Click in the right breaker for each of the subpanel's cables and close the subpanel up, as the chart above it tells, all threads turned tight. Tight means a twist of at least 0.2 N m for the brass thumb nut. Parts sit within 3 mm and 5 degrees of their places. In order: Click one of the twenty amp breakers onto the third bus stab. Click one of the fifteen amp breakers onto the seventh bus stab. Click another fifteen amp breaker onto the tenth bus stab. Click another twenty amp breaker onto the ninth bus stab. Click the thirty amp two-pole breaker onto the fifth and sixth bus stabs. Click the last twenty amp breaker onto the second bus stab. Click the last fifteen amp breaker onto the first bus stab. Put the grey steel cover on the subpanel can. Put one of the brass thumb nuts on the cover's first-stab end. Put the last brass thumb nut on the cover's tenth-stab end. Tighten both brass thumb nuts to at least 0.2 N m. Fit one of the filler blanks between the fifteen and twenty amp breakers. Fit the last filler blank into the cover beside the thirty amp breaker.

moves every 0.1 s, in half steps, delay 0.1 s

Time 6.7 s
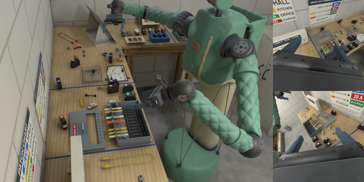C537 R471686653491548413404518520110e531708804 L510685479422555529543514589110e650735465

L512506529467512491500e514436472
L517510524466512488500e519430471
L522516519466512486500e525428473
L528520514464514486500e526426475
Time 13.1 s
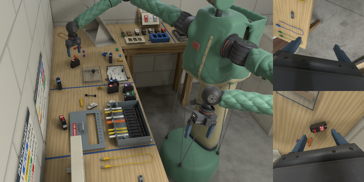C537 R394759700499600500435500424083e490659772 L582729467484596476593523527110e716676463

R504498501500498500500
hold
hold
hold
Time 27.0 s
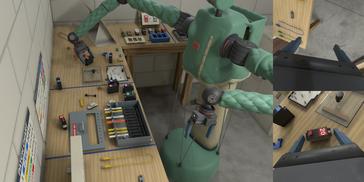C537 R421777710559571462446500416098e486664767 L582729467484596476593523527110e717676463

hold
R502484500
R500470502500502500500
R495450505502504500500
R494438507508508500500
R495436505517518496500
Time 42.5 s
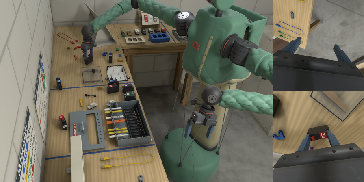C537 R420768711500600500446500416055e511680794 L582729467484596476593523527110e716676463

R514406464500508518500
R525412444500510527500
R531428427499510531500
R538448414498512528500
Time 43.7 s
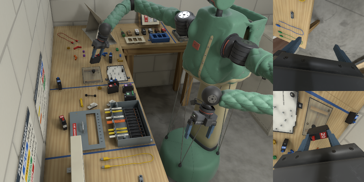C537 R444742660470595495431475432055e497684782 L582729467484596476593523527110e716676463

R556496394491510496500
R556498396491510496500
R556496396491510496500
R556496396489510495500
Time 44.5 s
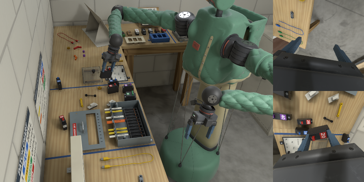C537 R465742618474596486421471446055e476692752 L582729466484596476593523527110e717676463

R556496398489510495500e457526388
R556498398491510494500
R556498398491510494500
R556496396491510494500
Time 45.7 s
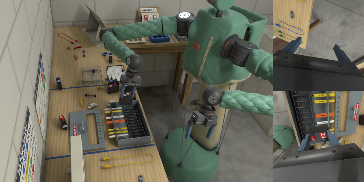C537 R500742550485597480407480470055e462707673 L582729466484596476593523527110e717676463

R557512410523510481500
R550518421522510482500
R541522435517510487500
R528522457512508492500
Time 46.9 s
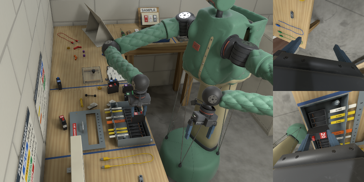C537 R515750526500600500402500479055e470711643 L582729466484596476593523527110e716676463

R497498505
hold
hold
hold
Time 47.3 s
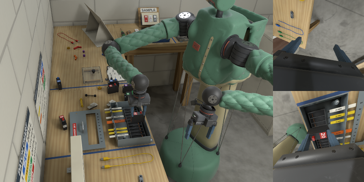C537 R514750526500600500402500479055e469711643 L582729466484596476593523527110e716676463

R501506504
R499518504
R497536503
R498548502
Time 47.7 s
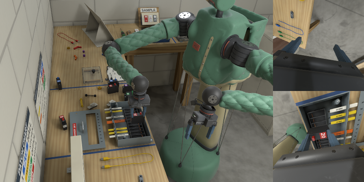C537 R514754526500600500402500479055e470713644 L582729466484596476593523527110e716676463

R500558502
R502556502502500500500
R501546504
R502536502
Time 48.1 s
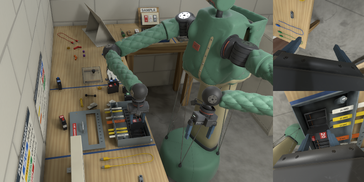C537 R514765526500600501402500479055e471717644 L582729466484596476593523527110e716676463

R501530504
R501526504
R502518502
R502522502
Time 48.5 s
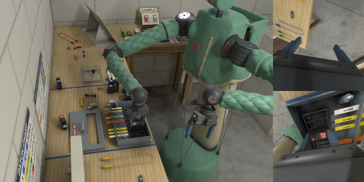C537 R514770526500600501402500479055e472720645 L582729466483596476593523527110e716676463

hold
hold
R501514504
R501504504
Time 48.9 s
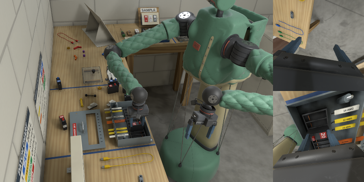C537 R514770526500600501402500479055e472720644 L582729466484596476593523527110e716676463

R501498504
R502494502
R502492502
hold
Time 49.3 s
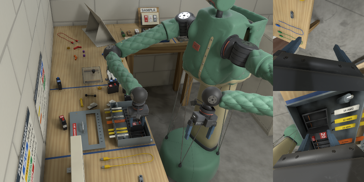C537 R514770526500600501402500479055e472720645 L582729466484596476593523527110e716676463

hold
hold
R502496502498500500517
hold
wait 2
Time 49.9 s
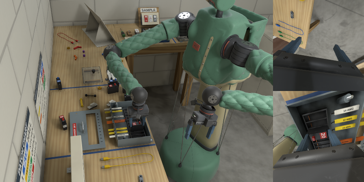C537 R514769526500600501402500479072e472720645 L582729466484596476593523527110e716676463

R501500504500500500500
hold
hold
R500496502
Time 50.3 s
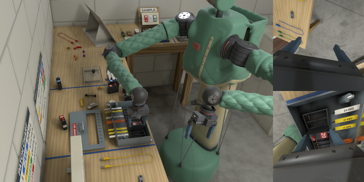C537 R514770526500600501402500479072e472720645 L582729466484596476593523527110e716676463

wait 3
R502488502
R501478504
R498456508498498502500
R497440516495494503500
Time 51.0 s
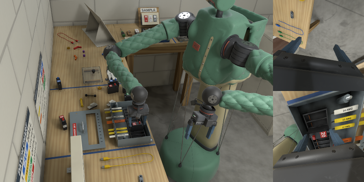C537 R514767526500600501402500479072e471718645 L582729466484596476593523527110e716676463

R491426533490490506500
R485428550486486509500 L499496506
R476438570479482514500 L492496517
R473454586476480517500 L483498529
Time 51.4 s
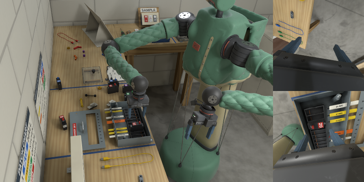C537 R512755532496600494404494473072e467712652 L582729466483596476593523527110e716676463

R470470600480480518500 L468502552
R469480604484480517500 L455504572502502500500
R470490608493480515500 L444508586503502503500
R471494610499482512500 L438510593505502505500e408490473
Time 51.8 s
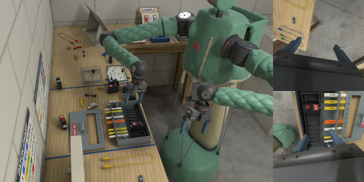C537 R505748554484596476412476460072e461708684 L574730478483596477594523527110e704675458

R471496610506482510500 L437510599505502505500
R470496616508480508500 L436506603507504506500
R472498615511480507500 L437508601507504506500
R471498619511480507503 L435508600507502506500e380498486
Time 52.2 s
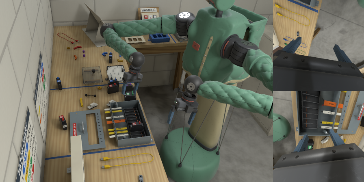C537 R499747573481596477419472449072e461705702 L563732495480596480593525526110e689674455

R470498616511482507500e519470615 L436508603507502504500e378496487
R470498614511482507504 L437506601507502504496e376498495
R470498616511482507500 L437508601505502503500
R472498617511480507500 L437508601505502505491
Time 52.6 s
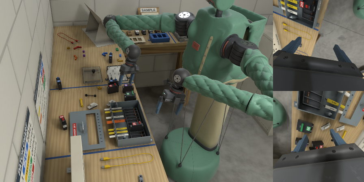C537 R493747597479596481428472436076e466698727 L549734516477596485593526526110e666673452

R472498615511480507500 L437508599505504505500
R472498615513482505503 L437508599507504504495e375510517
R472498615513482505500 L437510599507502504500e376508522
R473496613513480505500 L437508599505502503495e375510529
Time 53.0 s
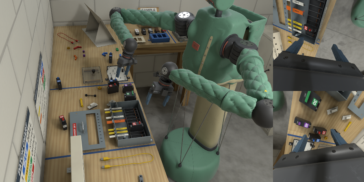C537 R486748624477596487440475424079e479691758 L534737539474596490593528526096e634675456

R472498615513480505500e569470606 L439510599505502503500e375516536
R473496613511482505500 L439506597505502503495e383520539
R472494615511482505500 L437506597507504506500e388516545
R475498613514482503503 L439510597507504504497
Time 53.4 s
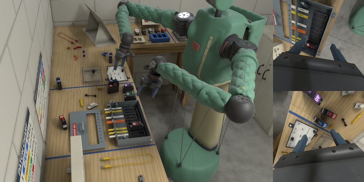C537 R480747648475597491453480414079e496684781 L520739559472596494592529525086e609677464

R475498613514480503500 L440508595505502503500
R473496611514480503500 L440506595505502503500
R473496611514482503500 L439510597505502503500
R473496613514482501500 L439508597505502503500e400518570
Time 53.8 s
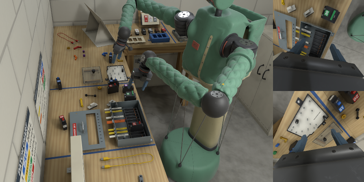C537 R474748671474597497466488407082e516678798 L507741580470595498592529525083e587681476

R475496611513482499500 L440506595505502505500e409514570
R475498611511480496500e582478547 L440508595505502503500e414518571
R475500613510480492500e579478542 L439508597506502501500
R478506610507480485500e565480531 L442512596505502497500
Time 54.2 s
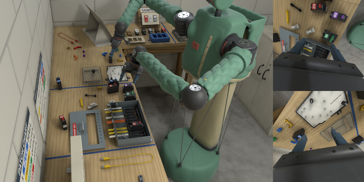C537 R468748692475597501477495403082e530673806 L495743597468595502592530525083e574683486

R480514606505480477500e550484523 L445512592502502490500
R481524602502480474500e536484514 L445518592500502482500
R487538585499482475500e519494508 L450526587498502473500
R489542567498484481500 L455534582497502469500
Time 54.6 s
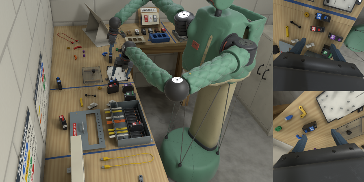C537 R463751715490599501492501400082e544669812 L483747617476597503594522524083e557686505

R494536544498488489500 L464542570496502472500
R499528524499492494500 L473550556495502476500
R503510507500496498500 L486540534497500487500
R504500501 L494528517499500494500
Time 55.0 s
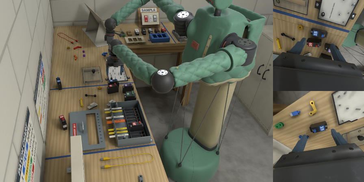C537 R461760725500600499501499400082e546668813 L474757633499600500597501522083e543691528

L499514504500500498500
hold
hold
hold
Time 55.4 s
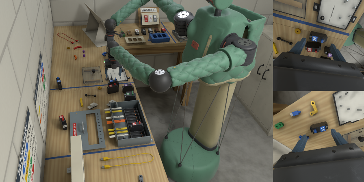C537 R462760725500600500501500400082e546668813 L473761635500600500597500522083e542693529

hold
hold
R505496495
hold
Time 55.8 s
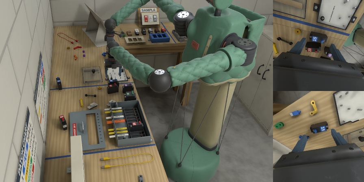C537 R461760726500600500501500400082e546668813 L473761635500600500597500522083e542693529

hold
hold
L504504501
L504512499500498500497
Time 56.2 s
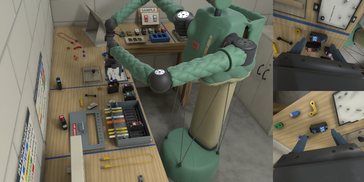C537 R462760725500600500501500400082e545668813 L473761635500600500597500522083e542693529

L504526499
L502534498
L504536499500500502496
L504532499500500502494
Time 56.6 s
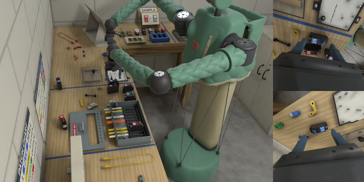C537 R462760725500600500501500400082e545668813 L473767635500600500597500523076e542696529

L504524499
L502516500
hold
hold
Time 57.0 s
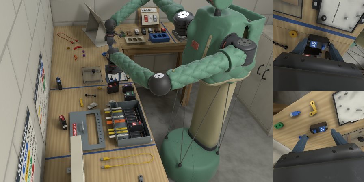C537 R462760725500600500501500400082e546668813 L473772635500600500597500523074e543699530

hold
L504496499500500500473
hold
hold
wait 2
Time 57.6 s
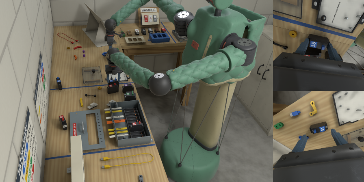C537 R462760725500600500501500400082e545668813 L473772635500600500597500523055e543699530

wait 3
L502488498
L502476498
L502454498
L505436495501500504500
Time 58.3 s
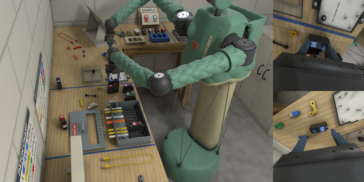C537 R462760725500600500501500400082e545668813 L473770635500600500597500523055e543698530

L508418483502500511500
L511412470504500517500
L515416452505500526500
L523428435506500530500
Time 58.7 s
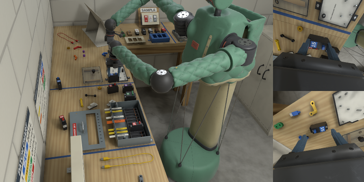C537 R462760725500600500501500400082e546668813 L474753630490600502597509523055e547687519

L529444418504502530500
L533458407502502527500
L538472404500500520500
L543484399497500514500
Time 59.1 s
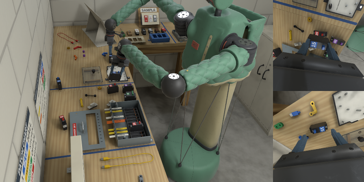C537 R462760725500600500501500400082e546668813 L479744616472596504594526523055e557683504

L543492399495500505500
L543494397494500499500
L545496397493500494500
L547498398494500490500
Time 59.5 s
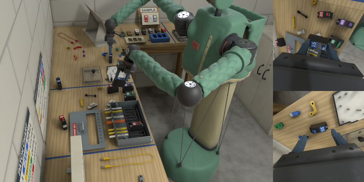C537 R462760725500600500501500400082e546668813 L487742595467594502592532522055e573681487

L550500394495500485500
L552502397497500477500
L551506401498500471500
L551512401501500467500
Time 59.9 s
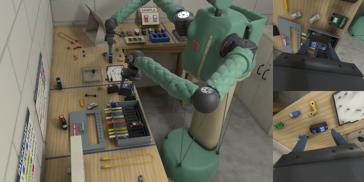C537 R462760725500600500501500400082e546668813 L498742571479598498596521521055e591679473

L547520410502500472500
L542526423501500478500e538506478
L528524449501500486500
L517516469502500492500
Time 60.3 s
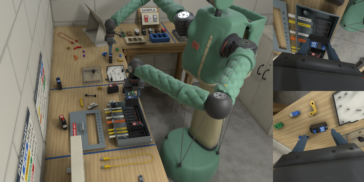C537 R462760725500600500501500400082e546669813 L507748553498600499598503521055e601680467

L509508488
hold
hold
hold
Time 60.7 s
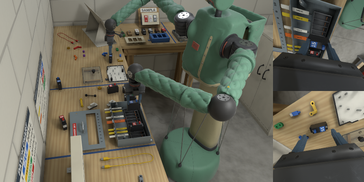C537 R462760725500600500501500400082e546669813 L508750551500600500598500521055e602681467

L504506501
L504518501
L504538501498500500500
L502550500
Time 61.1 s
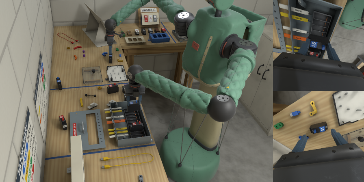C537 R462760725500600500501500400082e546669813 L508754551500600500598500521055e602683467

L502558500
L504556499
L504546499
L504538499
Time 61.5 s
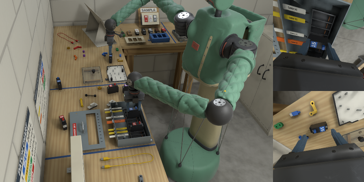C537 R462760725500600500501500400082e546669813 L508765551500600499598500521055e601688468

L502528500
L502526500
L502520500e490508506
L502522498
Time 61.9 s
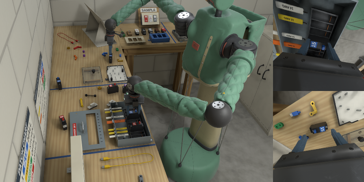C537 R462760725500600500501500400082e546669813 L508769551500600499598500521055e601692468

L502524498
hold
hold
hold
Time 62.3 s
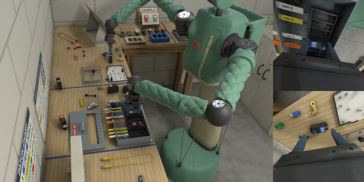C537 R462760725500600500501500400082e545668813 L508769551500600499598500521055e601691468

L502514498
L502504498
L502498498
L502494500
L502492500
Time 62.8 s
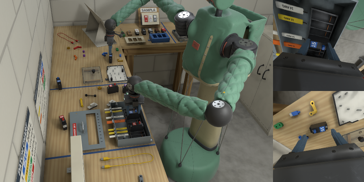C537 R461761725500600500501500400082e545669813 L508769551500600499598500521055e601691468

hold
hold
hold
L502494498500500500517
L502496498
